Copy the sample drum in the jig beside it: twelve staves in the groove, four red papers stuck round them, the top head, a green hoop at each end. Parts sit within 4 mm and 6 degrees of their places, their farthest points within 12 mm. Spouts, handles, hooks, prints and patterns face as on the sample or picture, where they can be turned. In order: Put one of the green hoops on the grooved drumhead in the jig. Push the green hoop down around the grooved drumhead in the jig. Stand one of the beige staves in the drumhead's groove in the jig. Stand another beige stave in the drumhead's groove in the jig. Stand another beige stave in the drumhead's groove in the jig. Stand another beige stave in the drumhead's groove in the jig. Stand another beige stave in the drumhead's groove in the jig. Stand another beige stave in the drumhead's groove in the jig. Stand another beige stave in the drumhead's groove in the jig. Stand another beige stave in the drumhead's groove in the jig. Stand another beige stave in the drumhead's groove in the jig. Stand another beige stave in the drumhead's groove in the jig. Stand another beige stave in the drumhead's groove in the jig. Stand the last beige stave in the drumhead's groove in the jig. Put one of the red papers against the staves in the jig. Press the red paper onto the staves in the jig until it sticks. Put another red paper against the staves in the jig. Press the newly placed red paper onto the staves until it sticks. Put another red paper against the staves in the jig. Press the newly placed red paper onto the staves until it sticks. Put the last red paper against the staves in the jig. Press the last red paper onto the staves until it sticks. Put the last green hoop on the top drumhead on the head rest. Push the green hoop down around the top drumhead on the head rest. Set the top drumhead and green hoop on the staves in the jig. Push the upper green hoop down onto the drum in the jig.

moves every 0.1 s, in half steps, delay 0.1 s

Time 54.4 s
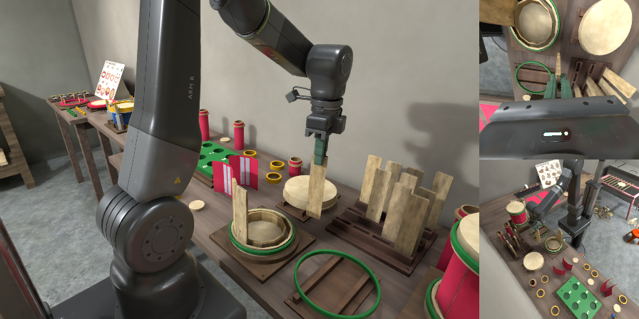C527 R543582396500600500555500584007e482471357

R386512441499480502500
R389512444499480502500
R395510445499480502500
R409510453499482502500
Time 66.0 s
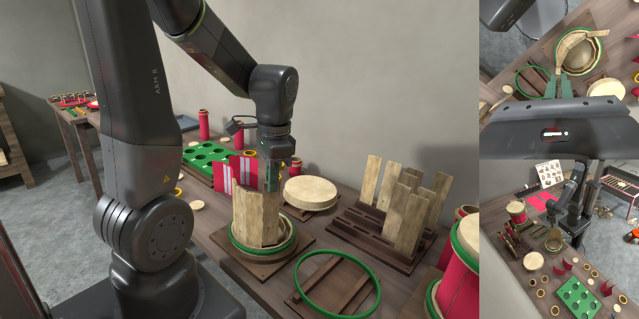C527 R515590380499600500480500598007e463466339

R500536500
R500530500
R500518500
hold
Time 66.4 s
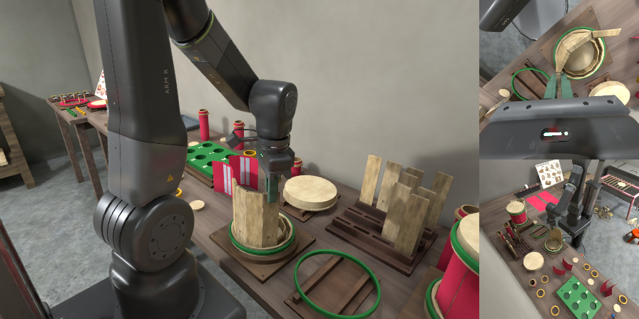C527 R515597380499600500480500598007e468467345

hold
R498500499500500500510
hold
hold
hold
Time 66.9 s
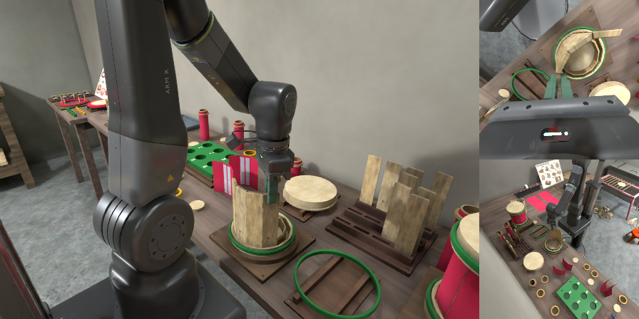C527 R515597380499600500480500598007e468467345

hold
R500492500
R500484500
R501474498
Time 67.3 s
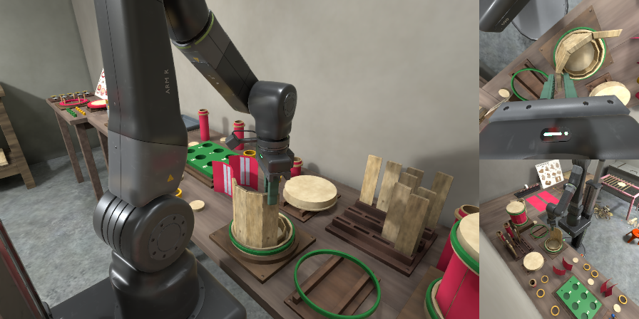C527 R515596380499600500480500598017e468467345

R502466499
R518464501501508498500
R541470503500518500500
R574482509500532500500
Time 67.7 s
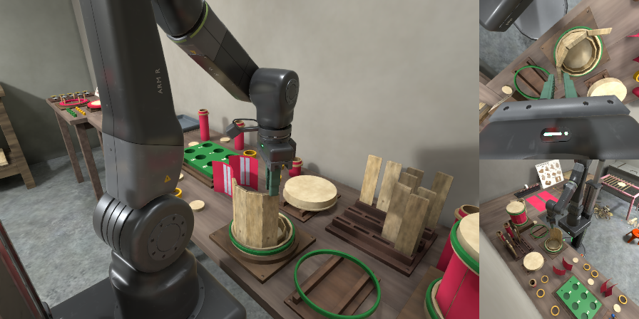C527 R516590380500600500483500598017e464466340

R605496511498546499500
R625502513498554499500
R632502512500556500500
R634500513501558498500
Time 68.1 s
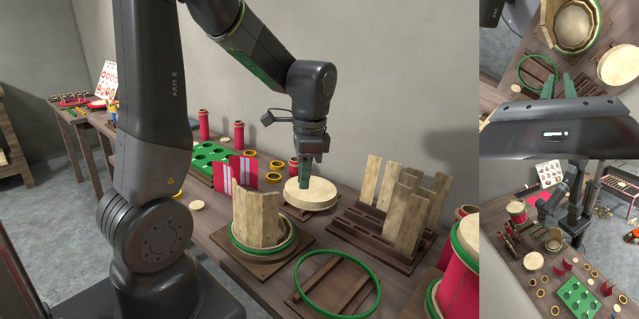C527 R537588382499600500514500599017e476468349

R634502513501558498500
R634502513501558498500
R632500512501558498500
R627500513501556498500
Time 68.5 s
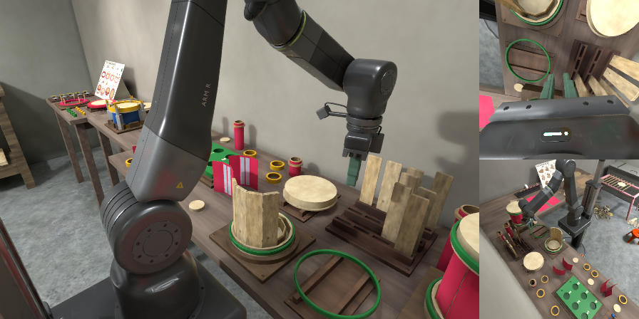C527 R566588385499600500554500584017e496475358

R619500513501552498500
R595500510501542498500
R565500506501530498500
R532498503
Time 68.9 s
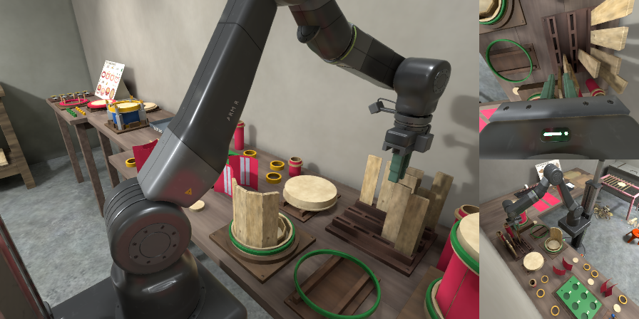C527 R592589388499600500582500557017e514486364

R508498500498504499500
hold
hold
hold
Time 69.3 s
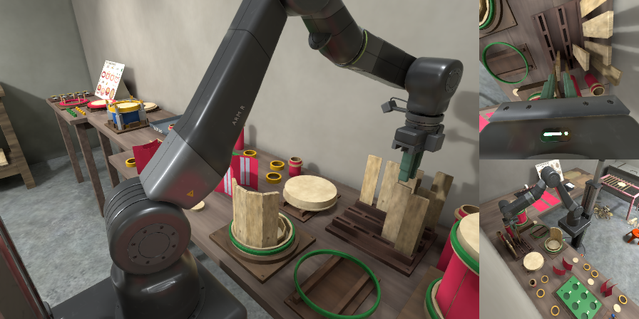C527 R596588388500600500586501552017e517488365

hold
hold
R496498501
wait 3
R497520497
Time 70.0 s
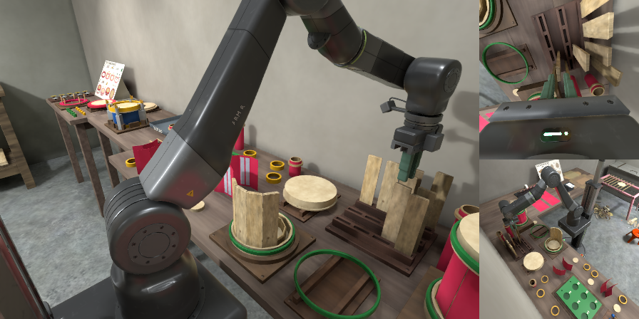C527 R596589389500600500585500552017e517488365

R497542495
R497546497
R498536499502500499500
R498520499
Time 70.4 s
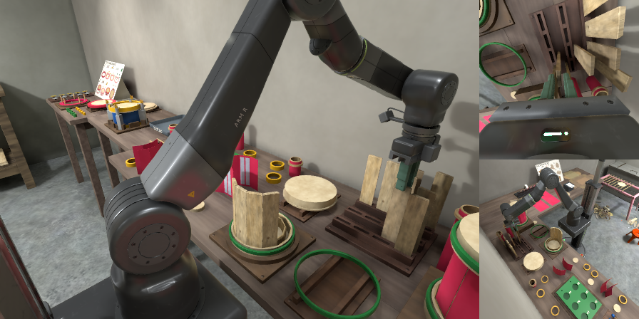C527 R596596388500600499585501552017e519490366

hold
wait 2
R496498499500500500483
hold
hold
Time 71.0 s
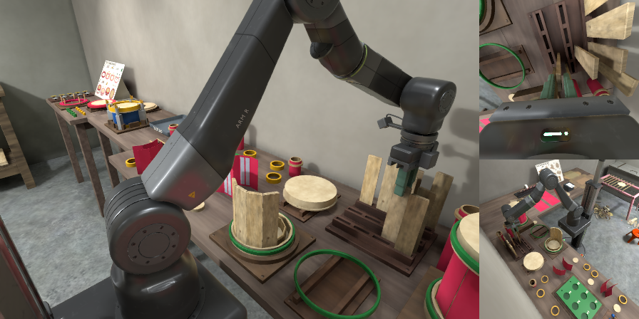C527 R596598388500600500585500552017e520490366

hold
hold
hold
R498494501
R498484499
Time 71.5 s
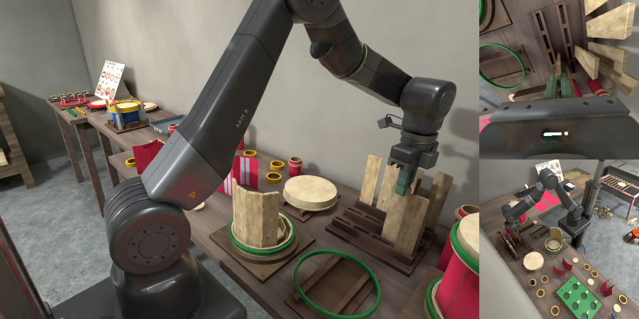C527 R596598388500600500585500552007e520490366

R496464499
R492444498
R480430498
R457426498500498500500
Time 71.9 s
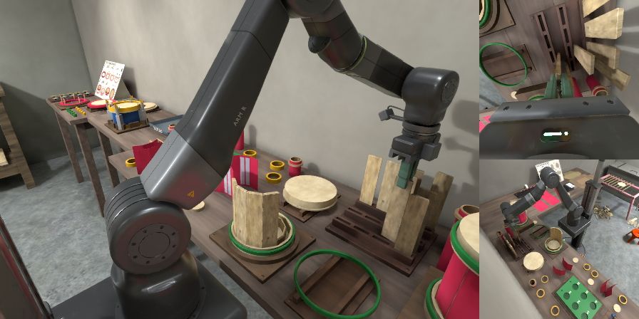C527 R596591388500600501585500552007e517488364

R437440497500478500500
R424466495500446500500
R418490495498424499500
R416504495498416499500
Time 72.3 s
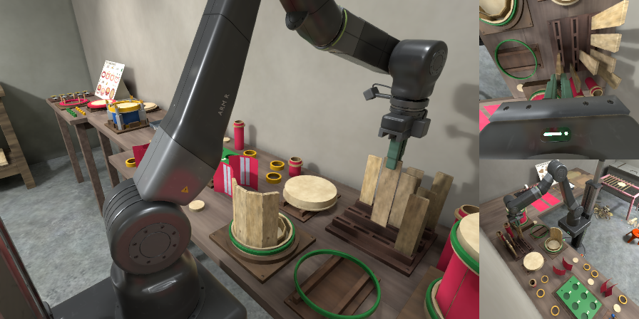C527 R584580387500600501574499567007e505479360

R414508494499414502500
R415510492499412502500
R414510494500412500500
R414510494500414500500
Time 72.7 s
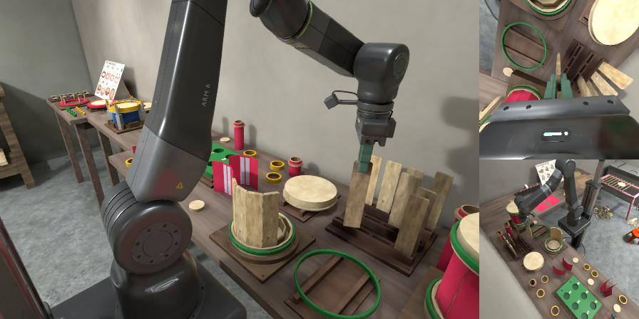C527 R566581386500600500518500598007e492473356

R415510492499414502500
R417510493499414502500
R412510494500426500500
R404510494500450500500
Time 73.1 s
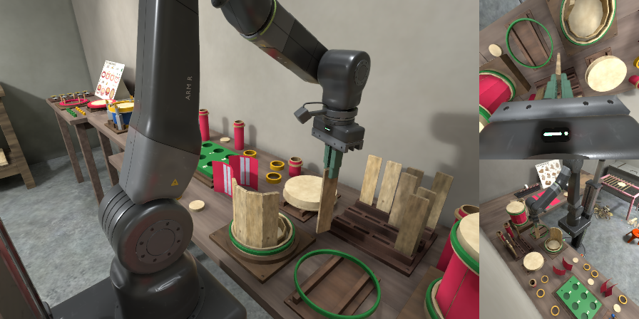C527 R547584385500600500455500589007e481469351

R410510493500474500500
R429508494499490502500
R455506496499498502500
R482502499
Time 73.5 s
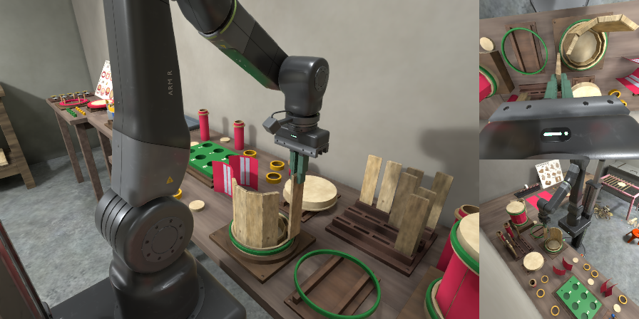C527 R529586383500600500434500575007e470467345

hold
hold
hold
hold
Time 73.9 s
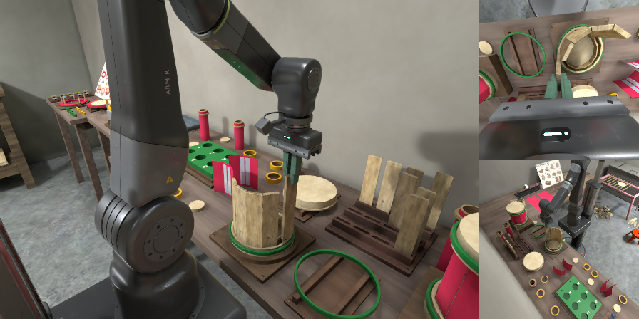C527 R527586383500600500434500575007e469467344

hold
R500500500
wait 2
R489504501
R480508503
R482510503
R489514503
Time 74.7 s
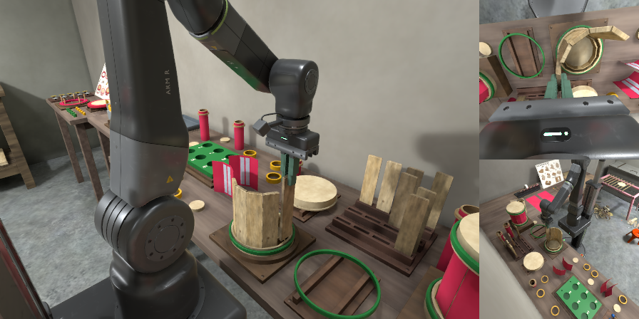C527 R525587384500600500434500575007e469467344

R496526501
R498534499
R498536499
R500532500
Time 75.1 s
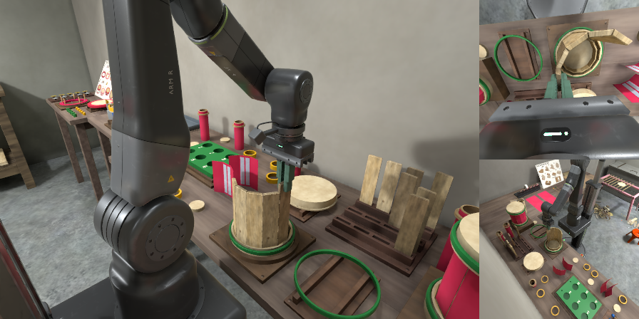C527 R523593384500600500434500575007e471467348

R500518500
R499504498
hold
hold
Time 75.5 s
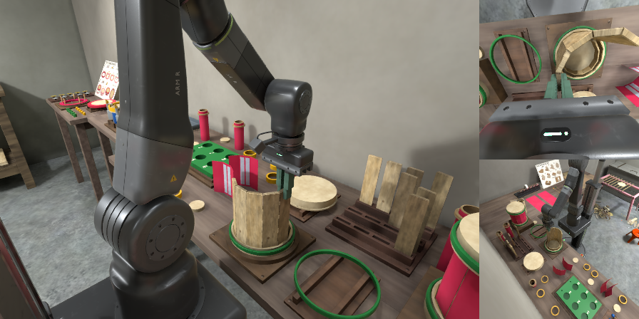C527 R523597384500600500434500575007e473468351

R500500500
R500500500500500500510
hold
hold
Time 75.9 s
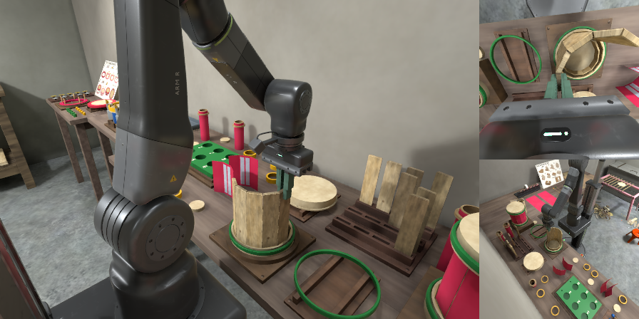C527 R523597384500600500434500575007e473468351

hold
hold
R498494499
R498484499
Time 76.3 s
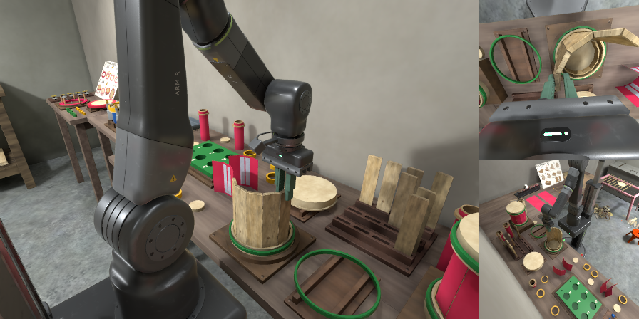C527 R523597384500600500434500575017e474468351

R500472500
R502466499500502500500
R516464496500510500500
R537468496500522500500
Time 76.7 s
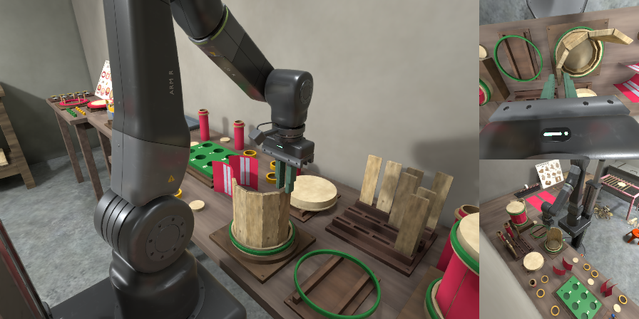C527 R524591384500600500435500576017e471467347

R569482492500540500500
R596496490500556500500
R614502487500568500500
R623502485500574500500
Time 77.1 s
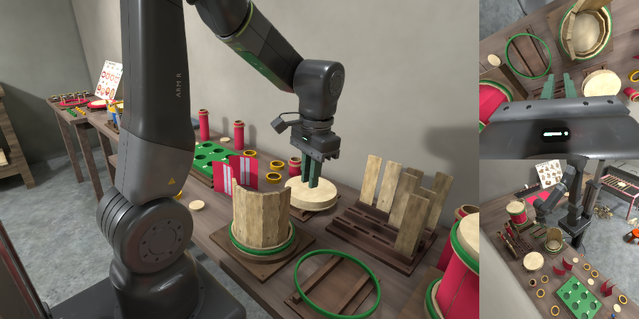C527 R540588383499600500464500593017e476468349

R625500484499574498500
R625500486499574498500
R623500485501574498500
R623502485501574498500
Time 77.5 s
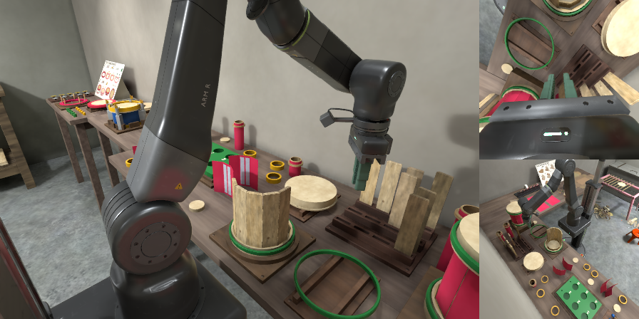C527 R568588379500600500520500598017e494474355

R618502486501572498500
R610500487500568500500
R588498490500554500500
R560498492501536498500
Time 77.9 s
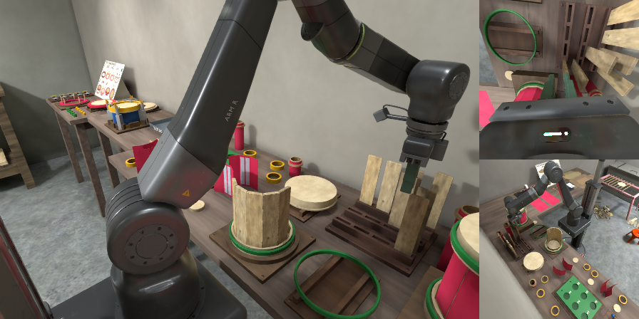C527 R593588377499600500566500575017e513483358

R528498496501518498500
R506498500499506498500
hold
R496498501
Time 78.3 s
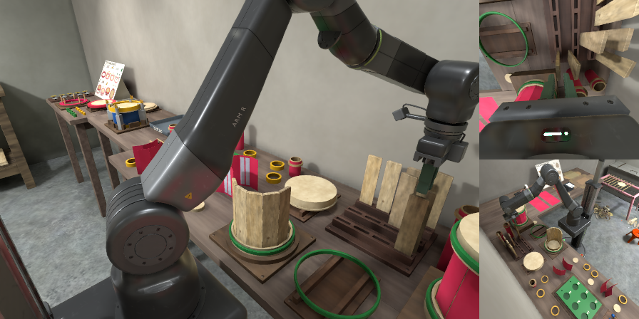C527 R599588376500600500575500566017e518487359

hold
hold
hold
R496498501
hold
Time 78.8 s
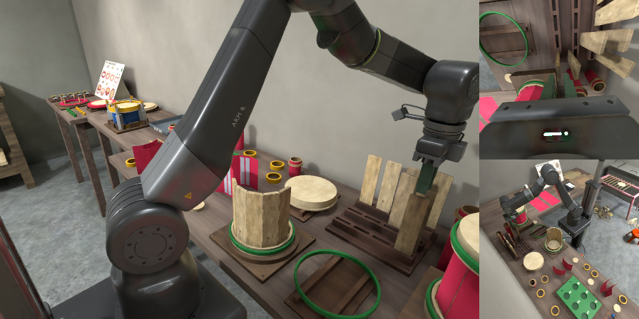C527 R599589376500600500575500566017e518487359

hold
R496498499
hold
R496510499
R496532499
R496544499
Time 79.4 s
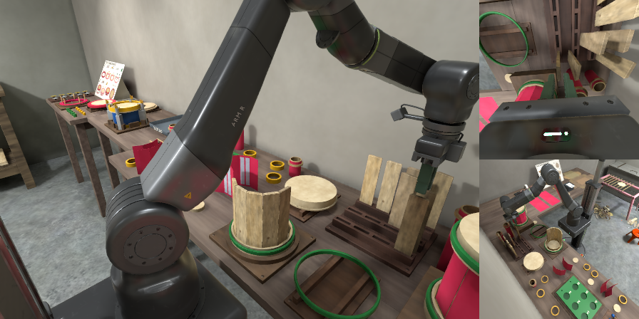C527 R599589376500600500575500566017e518487359

R498542499
R498530499
R498512499502500501500
hold
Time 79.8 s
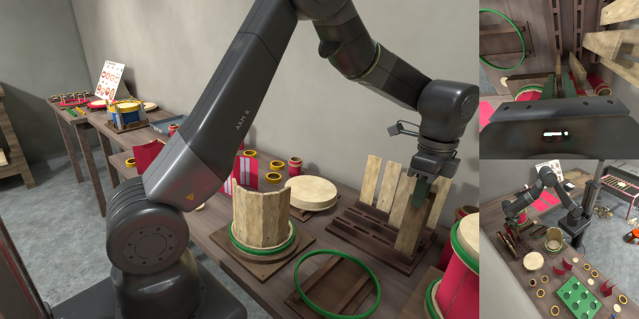C527 R599598376500600500575500566017e521490360

hold
hold
R498498499500500500483
hold
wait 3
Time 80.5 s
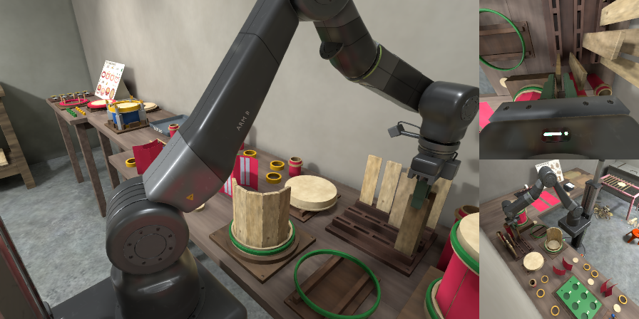C527 R599598376500600501575500566017e522490360

hold
R496494501
R496484501
R496464501
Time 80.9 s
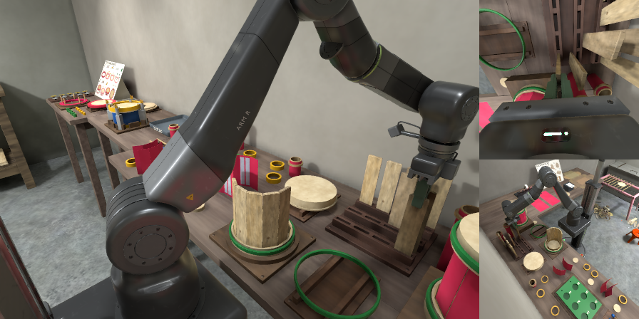C527 R599598376500600501575500566007e522490360

R493442502
R483438510
R467448522498498499500
R453466528498480499500
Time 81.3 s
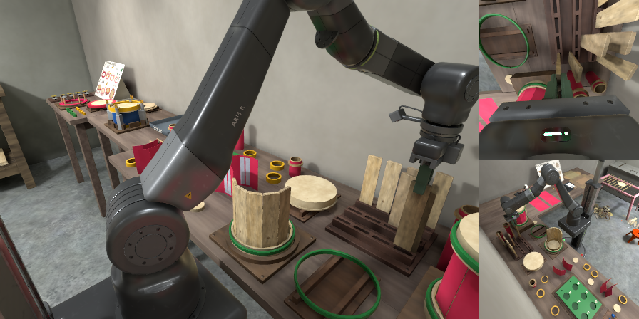C527 R597588377500600501575500566007e517486359

R440484527500450500500
R435496523502428501500
R432502520500416500500
R430502520500412500500
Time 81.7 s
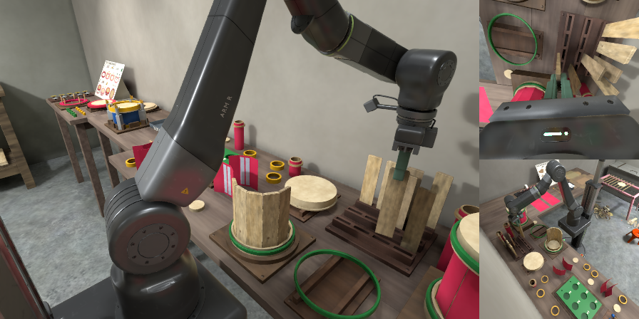C527 R586584382500600500550500587007e507480359

R429502517499412502500
R429500515499414502500
R430500513500414500500
R428502513500412500500
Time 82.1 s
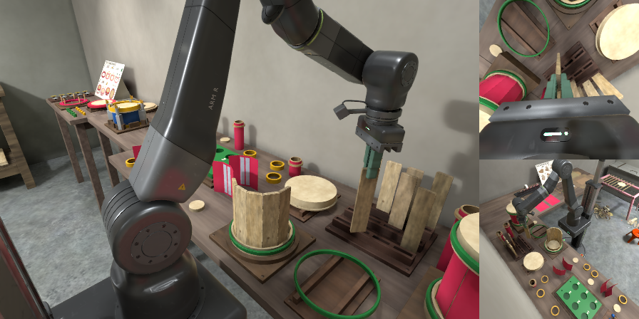C527 R571585386500600500486500599007e498476358

R428502513500412500500
R430502513500412500500
R430500511499412502500
R422500511499424502500
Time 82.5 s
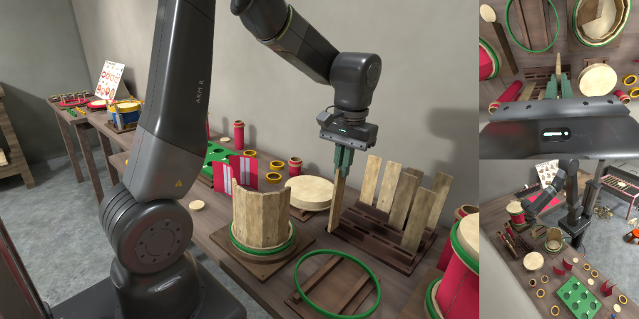C527 R555585389500600500428500569007e488472356

R411502514500448500500
R413502515500470500500
R428502511
R455502506
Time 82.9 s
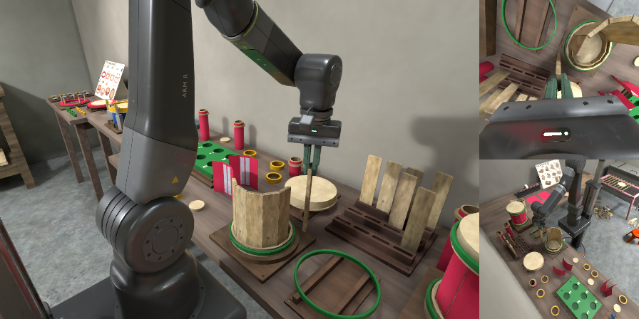C527 R537586392500600499406501533007e477469353

R480500503
hold
hold
hold
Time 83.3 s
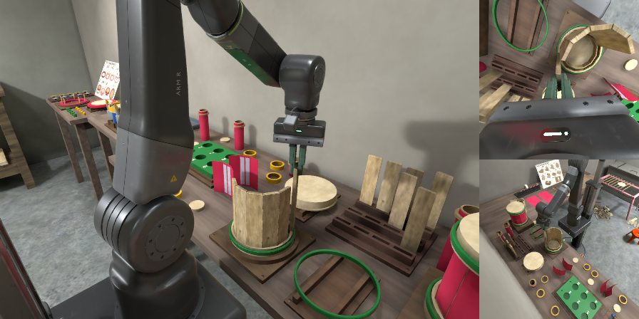C527 R532586393500600499405500533007e474468351

hold
hold
R501500498
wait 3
R488504497500498500500
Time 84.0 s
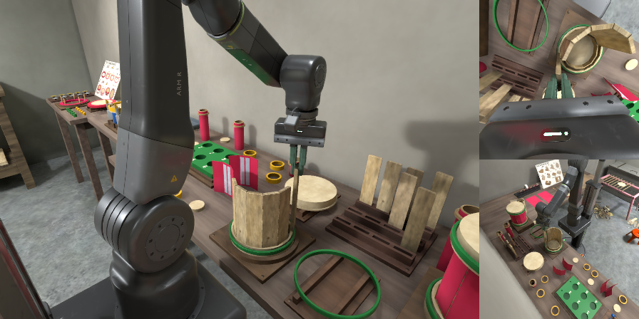C527 R532586393500600499406500533007e474468351

R481508495
R483512493
R489516495
R494524498502500501500
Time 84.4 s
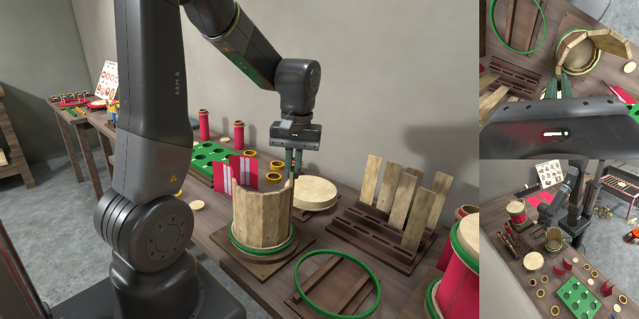C527 R529588392500600499405500532007e474468351

R498534499
R498536499
R498530499
R498518499
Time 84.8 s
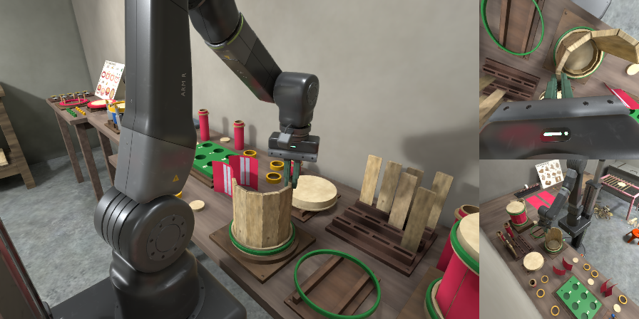C527 R528595392500600500405500532007e476469355

hold
hold
R501500498500500500510
hold
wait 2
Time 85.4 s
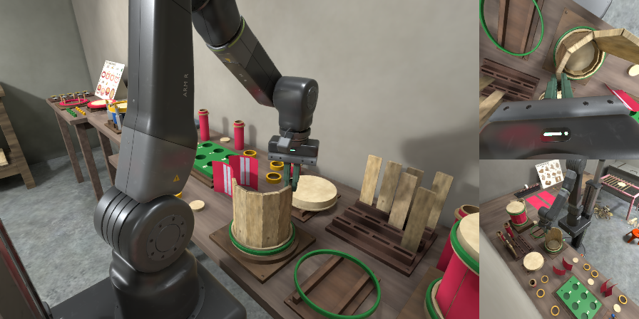C527 R528597392500600500405500532007e478470356

hold
hold
R498498499
R498492499
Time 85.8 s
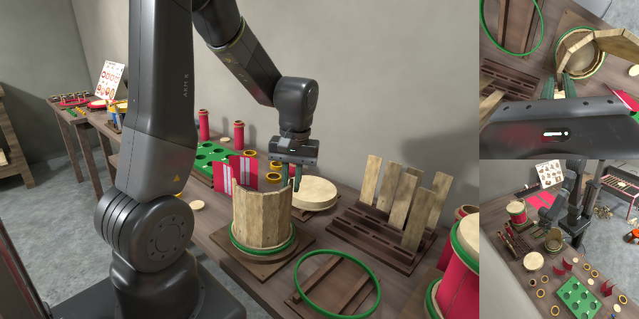C527 R529597392500600500405500532017e478470356

R498484499
R500474500
R502464501
R515462506500494500500
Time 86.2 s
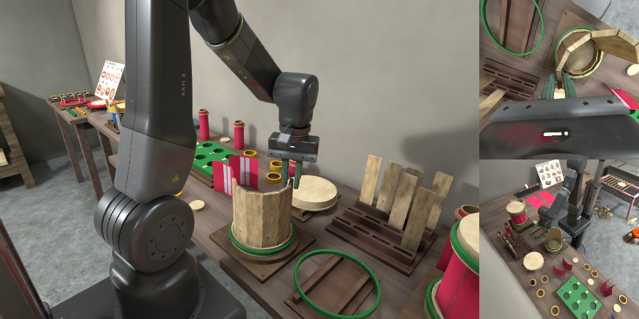C527 R528594392500600500405500532017e476469354

R533468516500484500500
R562484532500472500500
R586496547500462500500
R604502557500456500500
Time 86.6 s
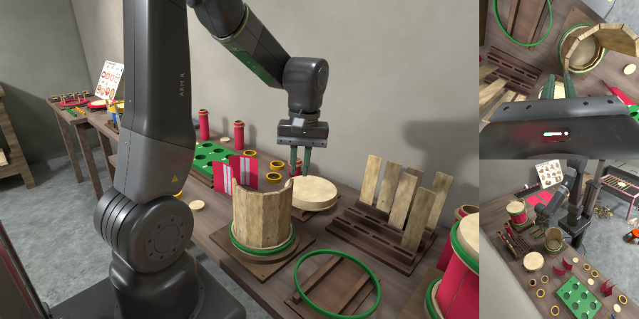C527 R536587396500600500402500521017e478470355

R612502559500452500500
R612500559501450498500
R612500561501450498500
R612500559501450498500
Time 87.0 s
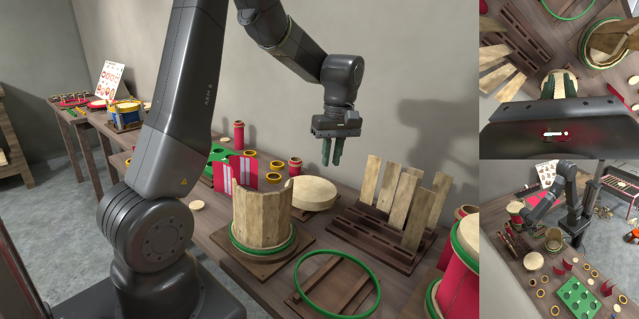C527 R559588409499600500401499485017e494478368

R612502559502450499500
R606500557502452499500
R599500553501456498500
R579500543501464498500
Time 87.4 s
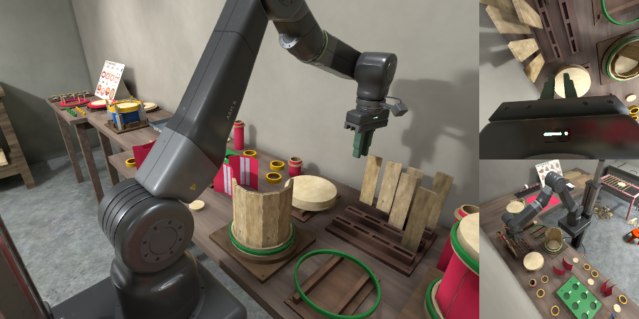C527 R584588422499600500413499450017e511491379

R554500528501474498500
R527496514
hold
hold
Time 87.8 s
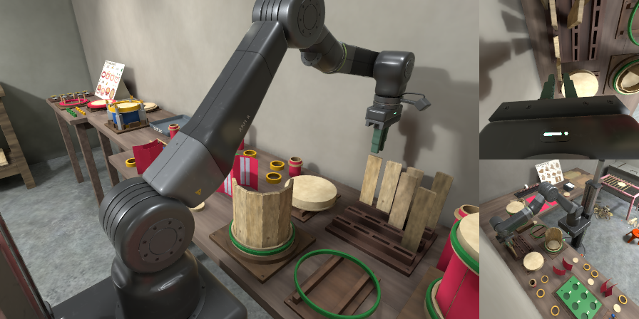C527 R597589429500600500425499434017e520501385

R498500499502500501500
R498500499
R499498498500500500500
R496502499
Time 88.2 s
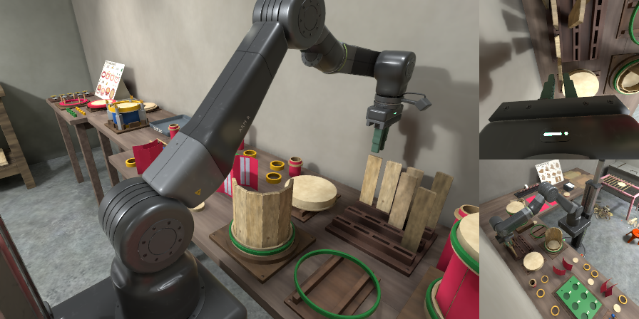C527 R597589429500600501425500434017e520501385

R497520497
R497540495
R499544496500498500500
R499538498
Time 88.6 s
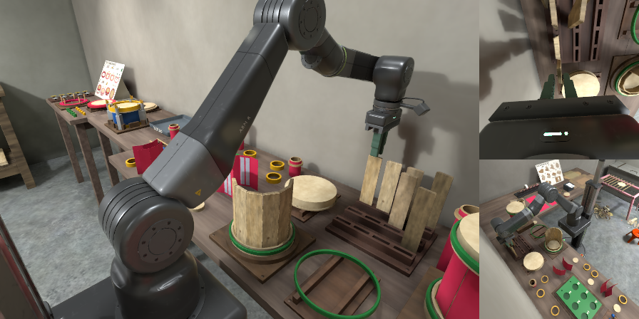C527 R597593429500600500425500434017e521502386

R498520499
hold
hold
hold
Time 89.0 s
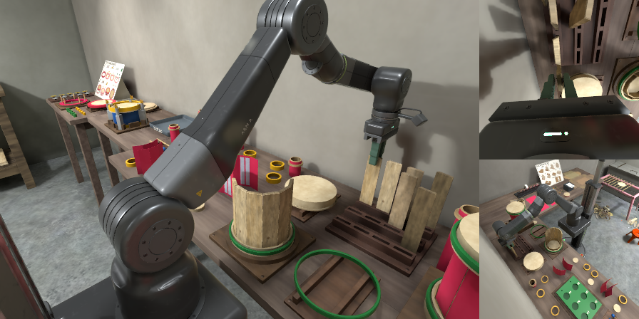C527 R597598429500600500425500433017e522504387

hold
hold
hold
R496498499
hold
hold
hold
R499498498500500500483
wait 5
